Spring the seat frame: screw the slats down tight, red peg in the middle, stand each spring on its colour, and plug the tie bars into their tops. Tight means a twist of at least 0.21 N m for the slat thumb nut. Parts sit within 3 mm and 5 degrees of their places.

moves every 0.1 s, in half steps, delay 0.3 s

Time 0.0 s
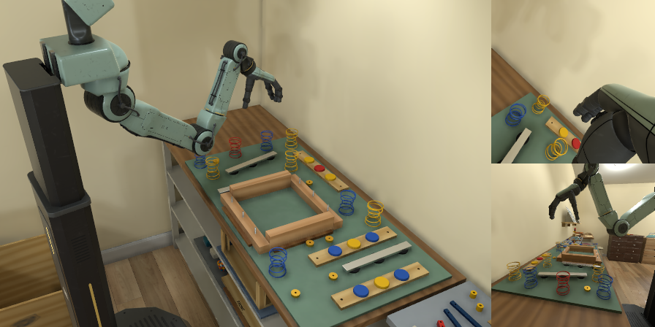C532 R515694684500600500582500557115t519487648i527625649m505626650r484626645e458707628

hold
Rm500498500
Ri497500500m500477498r500488501
Ri495500500m501448482r500451492
Ri493500499m502436455r502430465
Rm502454450r503440438
Rm502480464r504472445
Rm501495486
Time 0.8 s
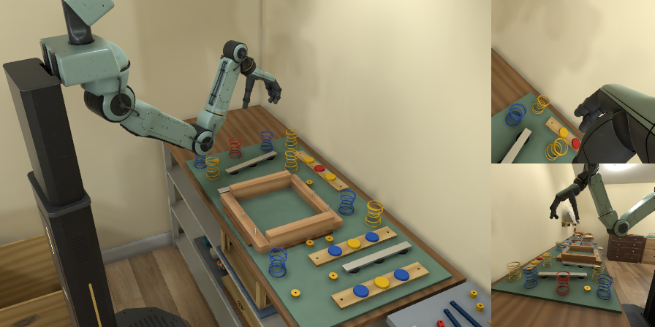C532 R515694684500600500582500557092t519487648i522623649m506572630r483576636e458707628

Rm500498492r500500491
Ri500501500m500500494
R507506499499496498500t500503501i500497500
R517518499499492498500t500507501i500494500
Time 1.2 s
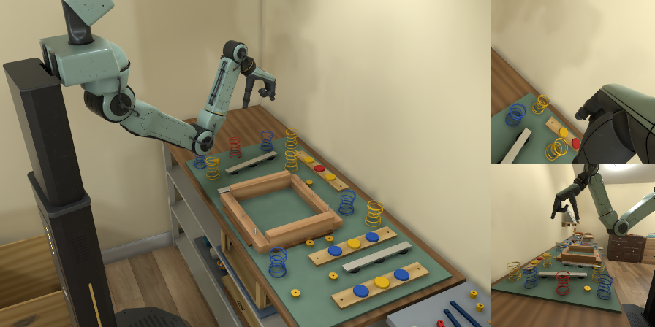C532 R515694684500600500582500557080t520487647i520621650m508552594r487548581e458707628

R529532498496486498500t500510501i500491500
R542546498494478495500t500511500i500490500
R550554499492474493500t500510500i500490500
R552558498494472492500t500510500i500489498
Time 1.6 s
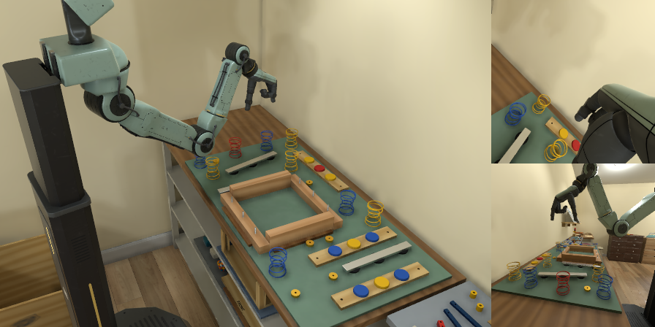C532 R518698684501600498579500562070t520494649i520614650m508553589r487548580e459708626

R553558497495470491500t500510500i500489492
R553558497495470491500t500510495i500495496
R553558497495472491500t500510490i500497493
R553560497494472489500t500507499i500494498m500500499r500500498
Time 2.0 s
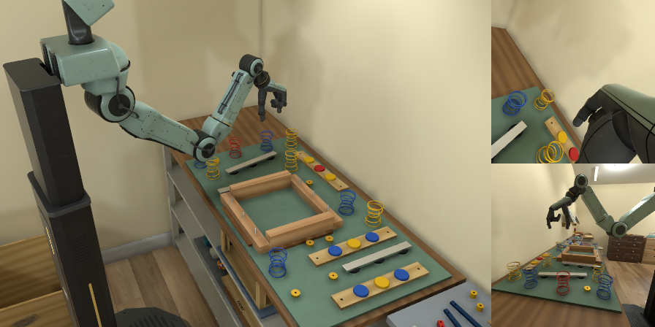C532 R530710683507599493564501577050t520507649i520599647m508553589r487548580e461710620

R553560497496470488500t499496505i499499498m500499500r500500499
R553558497497470490500t500496504i500501498
R553558497497472490500t500501493m500500501r500500501
R555558496499472488500t501511495i501496502m500500499r500501500
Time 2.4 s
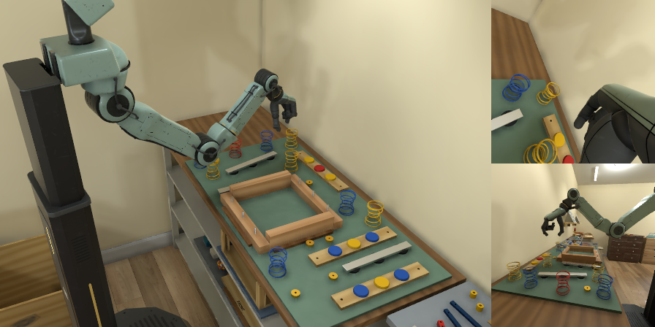C532 R542724683516598491545501589039t520515646i520593642m508553589r487548579e464710616

R555558496499472488500t501519494i502486499m500500496r500500497
R555558496499472488500t500500498i500499500m500500501r500500501
R553558497499470488500t500501498i500498497m500500499r500500499
R552558495500470487500t500503499i500496498m500500497r500501497
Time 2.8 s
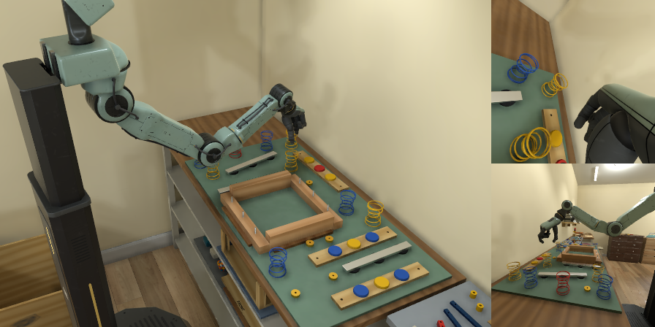C532 R554737682525597493524501597029t520523642i521590642m508552588r487549579e468708613

R549552495501474489500t499494498i499506500m500500501r500500501
R542546495501478492500
R536538497501480492500
R532530498501484492500
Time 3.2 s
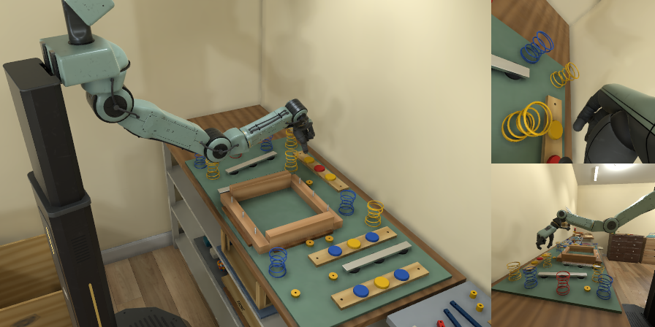C532 R566749681533594498503501600025t520525640i521587639m508552586r487549577e475701611

R524524499502486493500
R519520498502488496500
R513512497500494497500
hold
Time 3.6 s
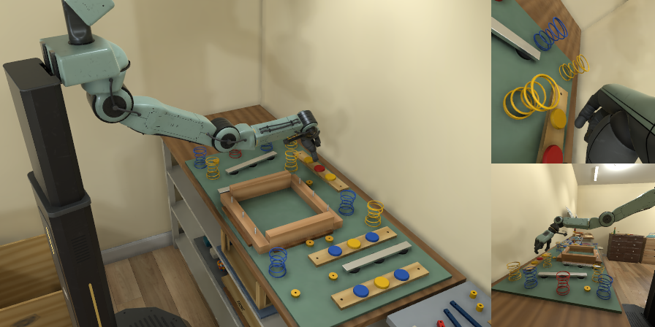C532 R573757681538593504490500600038t519516639i520596640m508552589r487548580e483691612

hold
hold
hold
Re497512500
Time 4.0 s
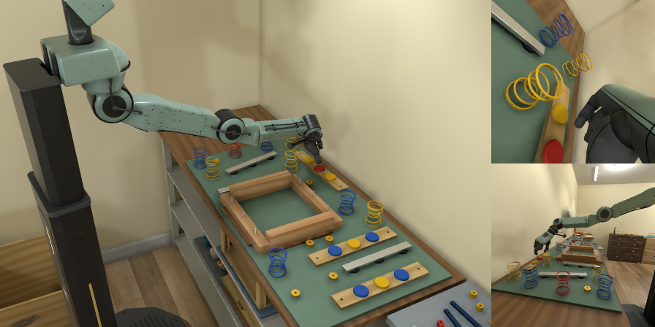C532 R575758681539592505487500599038t519516639i520596640m508552589r487548580e485685612

Re496522498
Re496530498
Re496534498
R500498500e496536498
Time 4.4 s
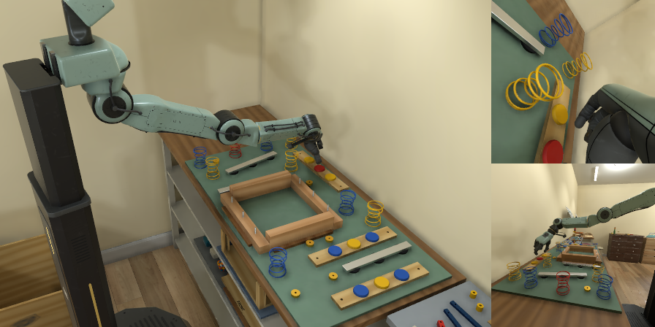C532 R575758681539592505487500599038t519516639i520596640m508552589r487548580e485688612

Re496538498
Re499540498
Re499542498
Re500540500
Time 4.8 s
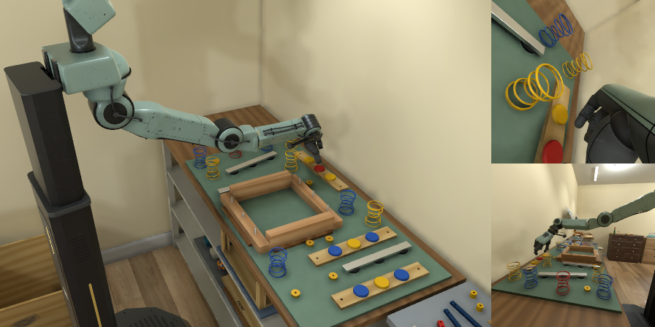C532 R575758681539592505487500599038t519516639i520596640m508552589r487548580e484696611

Re500538500
Re503536500
Re503534500
Re504532502
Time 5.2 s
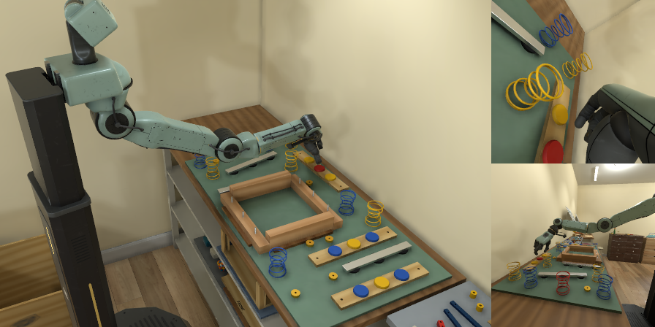C532 R575758681539592505487500599038t519516639i520596640m508552589r487548580e484705611

Re504532502
Re504532502
Re504530502
Re504528502
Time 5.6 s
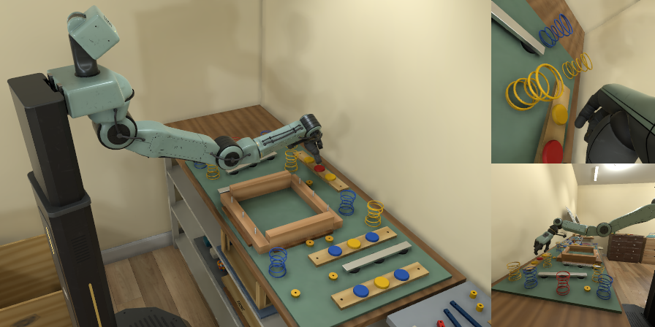C532 R575758681539592505487500599038t519516639i520596640m508552589r487548580e484713611

R500500500e504524502
Re504518502
Re504512502
hold
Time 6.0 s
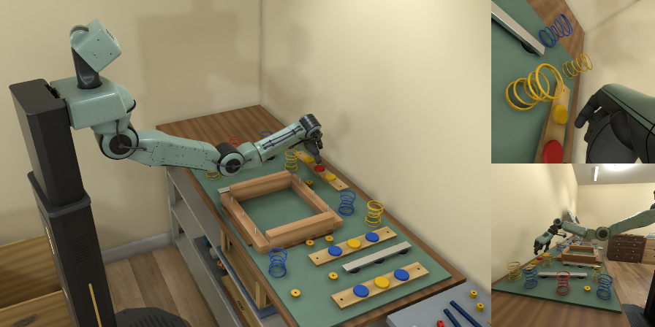C532 R575758681539592505487500599038t519516639i520596640m508552589r487548580e485719612

R500502500e501506502
hold
hold
hold
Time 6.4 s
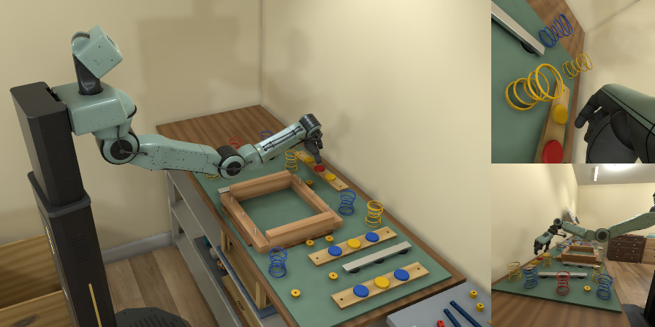C532 R575758681539592505487500599038t519516639i520596640m508552589r487548580e485721612

hold
R507510499502496499500
R514520499500492497500
R520528497499488496500
R523532497501488494500
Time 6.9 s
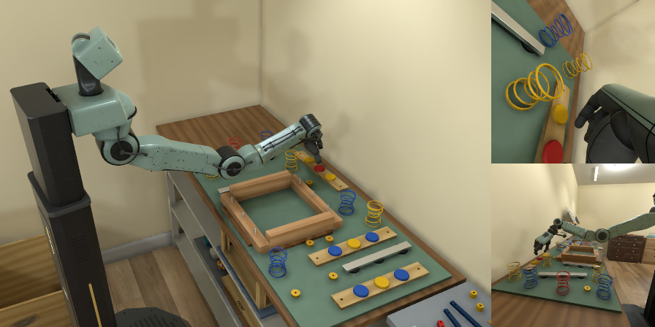C532 R575758681539592505487500599038t519516639i520596640m508552589r487548580e486721612

R516530498502492496500
R509522498502496499500
R503514498
hold
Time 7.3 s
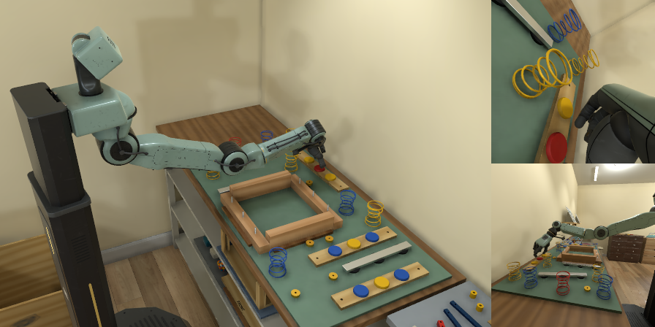C532 R579765681541591509479500598038t519516639i520596640m508552589r487548580e489715611

R500500500
hold
Rt501502496i501498497
R498504501500498500500t500503499i500498500
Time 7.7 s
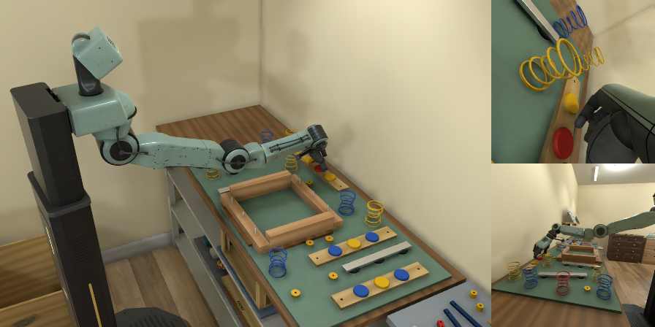C532 R580767680541591509478500598038t519516639i520596640m508552589r487548580e489714611

R500508503t501508499i501492499m500500498r500500498
R500510503t500502498i500499498m500501500r499500500
R500510500t501505498i501496498m500500499r500500499
R499510498t501508498i501493498m500500496r500500497
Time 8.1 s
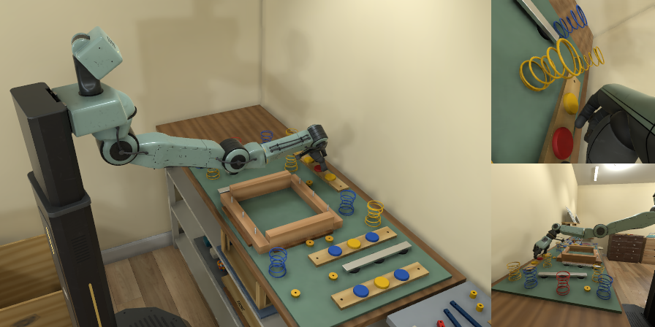C532 R580768681541591510477500597035t520519637i520594639m508552589r487548580e490713611

R500508500t500497499i500502498m500500501r500500501
R500508500t500498500i500502499m500500501r500500501
R500506500t500501499i500499499m500500499r500501498
R500504500t500497499i500502499m500500501r500500501
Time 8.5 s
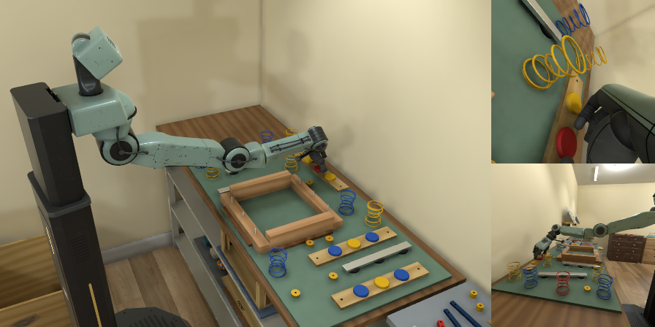C532 R580770681541591510477500597024t521526635i521587637m508552586r487548577e490713611

R500504500i500503499
R500506500i499505500
R500506500t499498500i499504500
R500508500t499498501
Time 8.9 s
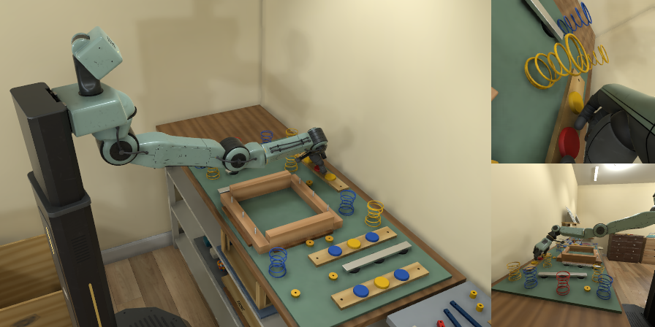C532 R580771681541591510477500597029t521523634i521589635m508552588r487548578e490712611

R500510500t500498501
R501502502t500498501i500503501
R500502500
Rt501498501
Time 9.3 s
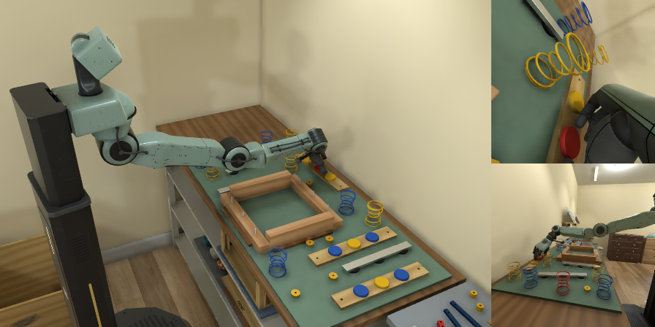C532 R580771681541591510477499597033t519521633i521593634m508552589r486548580e490712611

hold
Rt502499500i500500501
hold
Rt502499499i500499500
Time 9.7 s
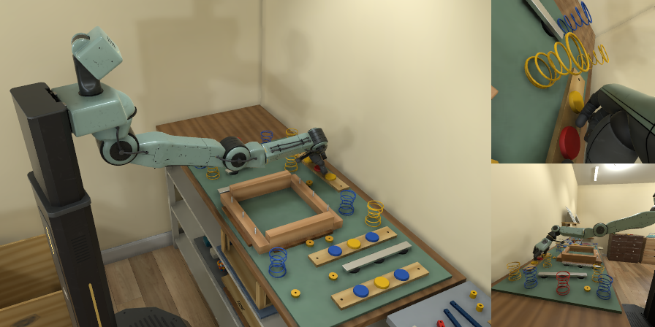C532 R580771681541591510477500597034t520520634i521594635m508552589r486548580e490712611

Rt501504495i501495495
R497506500t501506495i501494495
R499506498i501495496
R500504500i501496499
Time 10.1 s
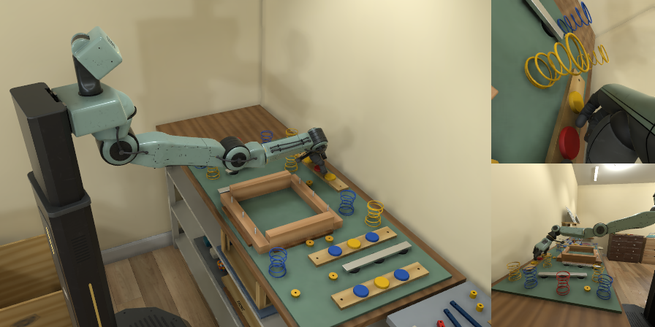C532 R580771681541591510477500597035t521519633i521594635m508552589r486548580e490712611

Rt500501500i500495500
Rt500501500i500495500
R500502500t500503500i500498500
Rt500505500i500501500
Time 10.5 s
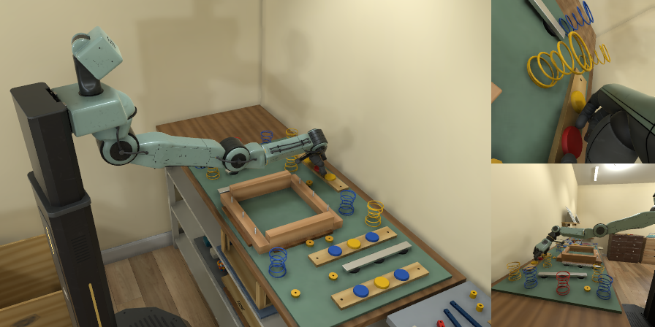C532 R580772681541591510477500597026t522525629i522587630m508552589r486548580e490712611

Rt500501500i500499500
Rt501504498i501494498m500500498r500500498
Rt501508498i502489497m500500496r500500496
R499492498499502498500t501511497i502487496
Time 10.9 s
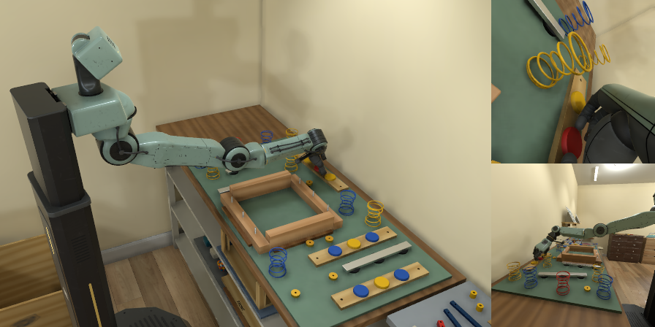C532 R580772681541591510477500597023t522527629i522586630m508552589r486548580e490712611

R498476494500504500500m500500496r500500496
R500464487500512500500t501510496i502489496m500500496r500500497
R500458477500522500500t501509497i502491497r500500497
R505462474500530500500t500508497i501492497m500500496r500501497
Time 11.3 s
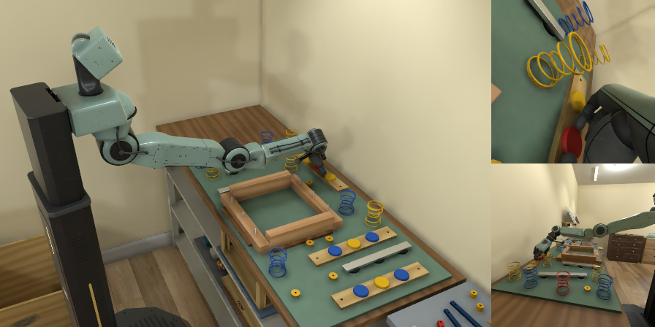C532 R580771680541591509478500598023t522526629i523585631m508552586r486548576e489716611

R518466474500534500500t500509497i501491497m500500496r500501497
R523472474500536500500t500510496i501489496r500501497
R526476475499538498500t500512496i502488496m501500497r500501497
R526476475499536498500i502488495m500501497
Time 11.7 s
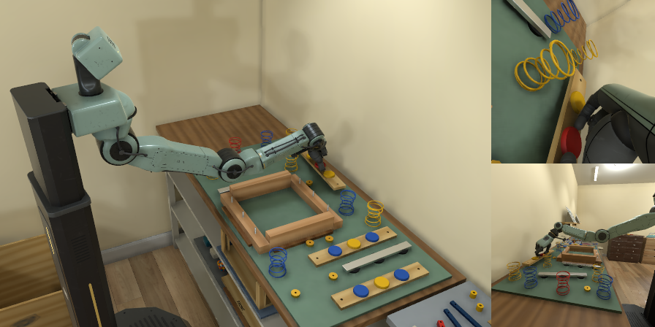C532 R581763675542591502496500600024t523526629i523585631m508553581r486549572e485724609

R522474473500536500500r500501498
R514474469500536500500r500502499
R503476465499536498500
R491476459499536498500
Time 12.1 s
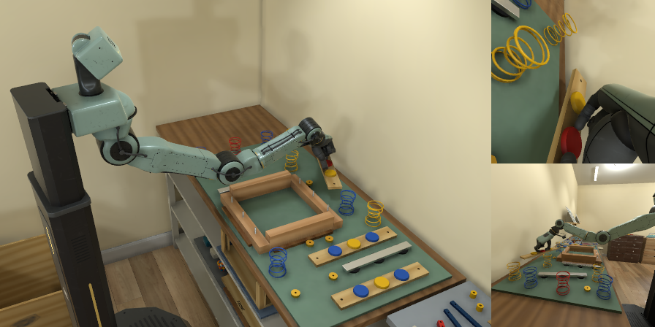C532 R586757669541591490524500597024t522526629i523585631m508553577r486550569e485725610

R479476453499536498500
R466478446500536500500t501510497i501491498r500500499
R452480438498536501500t501505499
R444482437498534501500t500492503i499504504m500499514r500497512
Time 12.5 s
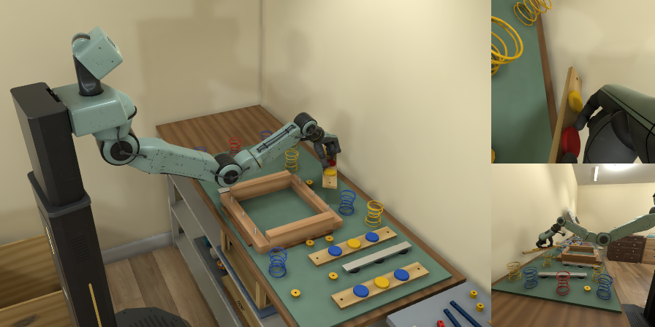C532 R586752660537591479550499587012t522534627i524576627m508554576r486552568e481731609

R461490462498520501500t499494503i499502504
Rt499498503i500499503r500498510
hold
R500500500500500500500t500505500i501495500
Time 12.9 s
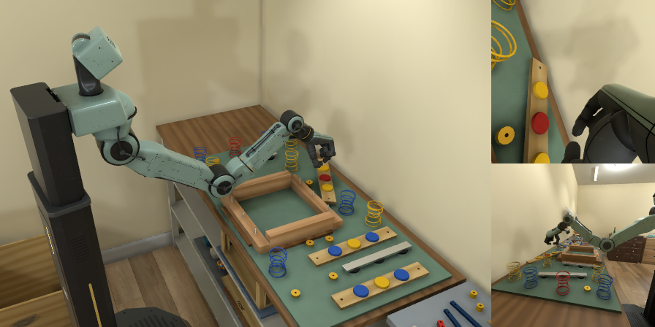C532 R576747646531591472570498571008t523536627i524574629m508552583r487549574e475741607

R499498498t500505500i500495500
Rt500505500i500495500
Ri500495500
Rt500504500i501495500
